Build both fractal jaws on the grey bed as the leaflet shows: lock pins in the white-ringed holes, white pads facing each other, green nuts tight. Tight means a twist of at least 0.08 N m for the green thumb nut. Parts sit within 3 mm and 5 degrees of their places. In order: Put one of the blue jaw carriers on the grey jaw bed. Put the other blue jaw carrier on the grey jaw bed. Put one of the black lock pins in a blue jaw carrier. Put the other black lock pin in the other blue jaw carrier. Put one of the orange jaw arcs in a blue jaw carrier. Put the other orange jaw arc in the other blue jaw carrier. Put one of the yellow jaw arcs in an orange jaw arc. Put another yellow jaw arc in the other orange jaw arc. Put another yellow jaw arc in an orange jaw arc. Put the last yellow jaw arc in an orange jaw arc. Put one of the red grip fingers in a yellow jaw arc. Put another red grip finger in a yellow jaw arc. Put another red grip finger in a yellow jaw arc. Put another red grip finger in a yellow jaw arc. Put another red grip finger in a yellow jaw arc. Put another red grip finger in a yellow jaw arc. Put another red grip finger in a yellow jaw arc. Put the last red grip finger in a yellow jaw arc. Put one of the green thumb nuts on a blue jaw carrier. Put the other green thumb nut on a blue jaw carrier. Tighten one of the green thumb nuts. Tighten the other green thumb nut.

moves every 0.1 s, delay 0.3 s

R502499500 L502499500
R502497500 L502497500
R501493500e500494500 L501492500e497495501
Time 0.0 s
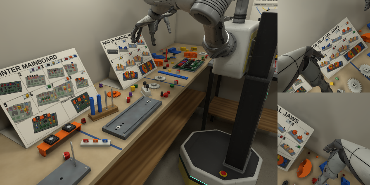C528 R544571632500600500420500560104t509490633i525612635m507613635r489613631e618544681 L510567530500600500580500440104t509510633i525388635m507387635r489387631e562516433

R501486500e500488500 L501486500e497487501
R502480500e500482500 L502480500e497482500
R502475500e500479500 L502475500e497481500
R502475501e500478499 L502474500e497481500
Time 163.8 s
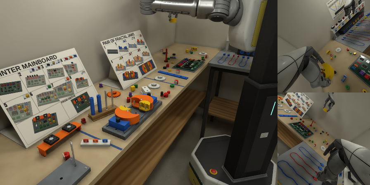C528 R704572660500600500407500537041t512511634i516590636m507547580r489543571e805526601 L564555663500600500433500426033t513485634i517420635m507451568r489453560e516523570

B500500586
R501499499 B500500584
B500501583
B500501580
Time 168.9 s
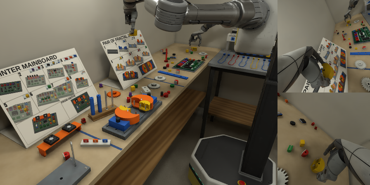C528 R632621732500600500410500544043t512510634i516591636m507547580r489543571e717532672 L494554545500600500508500400033t513485634i516420636m507452568r489453560e530523442

hold
R499505498500505500500
R498511497500509500500 Lt501489499
R499514497500507500500
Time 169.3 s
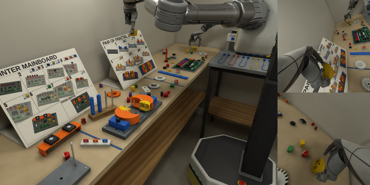C528 R632621732500600500410500544043t512510634i516591636m507547580r489543571e717533672 L494554545500600500508500400033t513485634i516420636m507451568r489453560e530523442

R500512498i500498500
R501508498t501503500i500495500
R501503499
Ri500495500 Lt501489499
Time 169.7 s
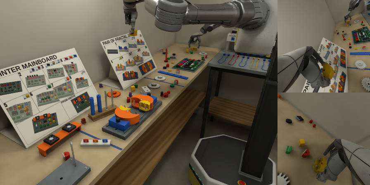C528 R631626731500600500414500552043t512510634i516591636m507547580r489543571e717536672 L494554545500600500508500400033t513485634i516420636m507451568r489453560e530523442

R500499499t501503500i500495500 Lt501489499
Ri500495500 Lt500489499
Ri500495500 Lt500489499
Rt501502500i500499500 Lt500489499
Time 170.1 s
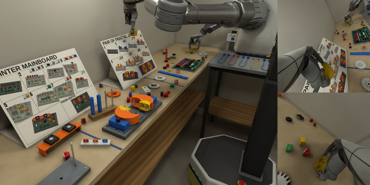C528 R631628731500600500414500552037t512513634i516585636m507547580r489543571e717538672 L494554545500600500508500400033t513485634i516420636m507452568r489453560e530523442

Rt500502500i500497499m500500499 Lt500489498
Rt500507500i500492499m500500497r500501498 Lt500489498i502511498
Rt500510499i501489498m500500496r500500497 Lt500489499
R501496498t500510499r500500497 Lt500490499
R501491498t500512499i501489499m500500497r500500497 Lt500489499
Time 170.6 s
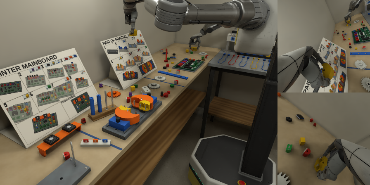C528 R631628731500600500414500552033t513515634i516582635m507547580r489543571e717538672 L494554545500600500508500400033t513485634i516420636m507452568r489453560e530523442

R500477499t501512499m500500497r500500497 Lt500489499
R500462498t500512499m500500497r500500497 Lt500489499
R498454494t500511499i501489498m500500497r500501497 Lt500489499
R494455487500499500500t500511499m500500497r500501497 Lt500489499
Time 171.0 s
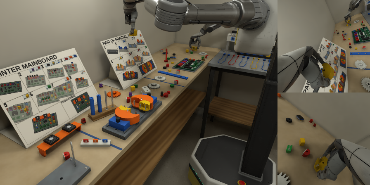C528 R631626731500600500414500552032t513515634i516580635m507547575r489544567e717537672 L494554545500600500508500400033t513485634i517420635m507452568r489453560e530523442

R486464473500496500500t500511499m500500497r500501497 Lt500489499
R479475459499493500500t500511499m500500497 Lt500489499
R474483451499492500500t500512498m500501497r500501498 Lt500489499
R472487449500492500500t500512498 Lt500489499
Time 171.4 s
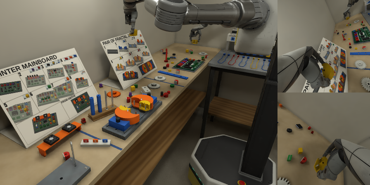C528 R629608728500600501414500551032t513515634i516580636m507547571r489545563e719524671 L494554545500600500508500400033t513485634i517420635m507452568r489453560e530523442

R472489448500492500500t500511499m500501499r500502499 Lt500489499
R472489447499492501500t500511499 Lt500489499
R472489447499492501500t500511499 Lt500489499
R472489448499492500500t500512499 Lt500489499
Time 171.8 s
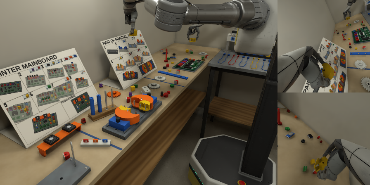C528 R618602708501600501409500541032t513515634i516580635m507548568r489546560e720519670 L494554545500600500508500400033t513485634i517420635m507452568r489453560e530523442

R472488448500491500500t500512499 Lt500489499
R472488448500491500500t500512499 Lt500489499
R472488448499492500500t500512499 Lt500489499
R472488448499492500500t500512499 Lt500489499
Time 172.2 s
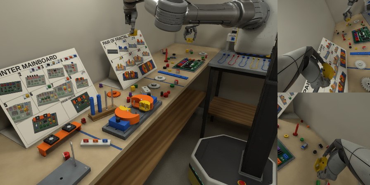C528 R607597686500600500405500530033t513515634i516580635m507548568r489547560e718524672 L494554545500600500508500400033t513485634i517420635m507452568r489453560e530523442

R473489448499492500500t500511499e467525509 Lt500489499
R474489450500492500500t500511498 Lt500489499
R477490458500493501500t500512498 Lt500489499
R483493467499494501500t500512499 Lt500489499
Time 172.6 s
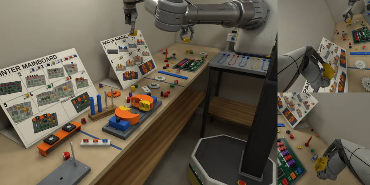C528 R595593665500600500402500519033t513515634i516580635m507548568r489547560e709535675 L494554545500600500508500400033t513485634i517420635m507451568r489453560e530523442

R491496482t499511499 Lt500489499
R498498494t499511499 Lt500489499
Rt499512499 Lt500489499
Rt499512499 Lt500489499
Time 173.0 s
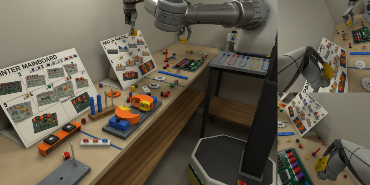C528 R586590649500600500400500509033t513515634i516580635m507548568r489547560e696544678 L494555545500600500508500400033t513485634i517420635m507451568r489453560e530523442

Rt499512499 Lt500489499
Rt499512498 Lt500489499
Rt499512498 Lt500489499
R502500500t499511499 Lt500489499
Rt499511499 Lt500489499
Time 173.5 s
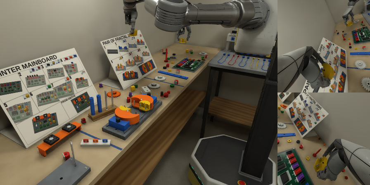C528 R585589648500600500400500509033t513515634i516580635m507548568r489547560e695544678 L494554545500600500508500400033t513485634i517420635m507451568r489453560e530523442

Rt499511499 Lt500489499
Rt499512499 Lt500489499
Rt499512499 Lt501489499
Rt499512499 Lt501489499 B500502501
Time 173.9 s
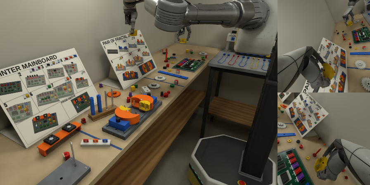C528 R586590649500600500400500509033t513515634i516580635m507548568r489547560e695544678 L494554545500600500508500400033t513485634i517420635m507451568r489453560e530523442

Rt499512499 Lt501489499 B499506500
Rt499512498 B497513500
Rt499512498 B496521500
Rt499511498 B495528500
Rt499511499 B493535499
Rt499512499 B492541499
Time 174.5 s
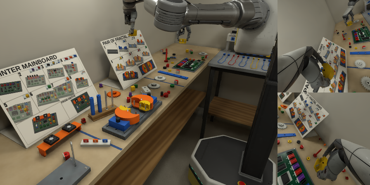C528 R585590647500600499400500509033t513515634i516580635m507548568r489547560e694544675 L493554543500600500508500400033t513485634i517420635m507451568r489453560e530523439

Rt499512499 B491547499
Rt499512499 B490553499
Rt499512499 B489558499
Rt499512499 B488562499
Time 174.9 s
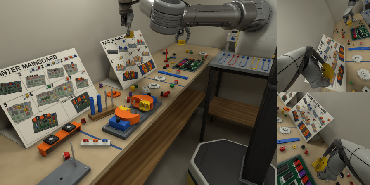C528 R580590633500600499400500509033t513515634i516580635m507548568r489547560e689544662 L488554530500600500508500400033t513485634i517420635m507452568r489453560e525523426

Rt499512499 B487566499
Rt499512498 B487569499
Rt499512498 B487571499
R500499499t499511498 B486573499
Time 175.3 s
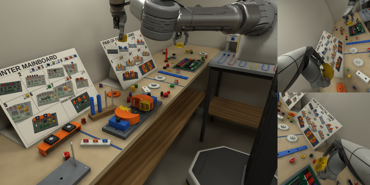C528 R573590611500600500400500510033t513515634i516580635m507548568r489547560e682544639 L480554508500600500507500400033t513485634i517420635m507451568r489453560e516523404

Rt499511499 B486574499
Rt499512499 B486574499
Rt499512499 B486574499
Rt499512499 B486572499
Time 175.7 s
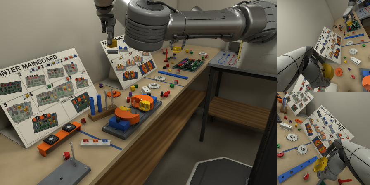C528 R563590583500600500401500510033t513515634i516580635m507548568r489547560e672544611 L470554480500600500507500400033t513485634i517420635m507452568r489453560e506523376

Rt499512499 B487570499
Rt499512499 B487567499
Rt499512499 B488564499
Rt498512498 B489559499
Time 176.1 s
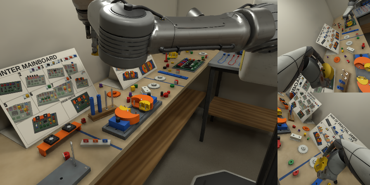C528 R552590553500600500401500510033t513515634i516580635m507548568r489547560e662544581 L459554450500600500507500400033t513485634i517420635m507452568r489453560e495523347

Rt498512498 B490555499
Rt498512498 B490550499
R502500501500500500500t498511499 B491544499
Rt498511499 B493537499
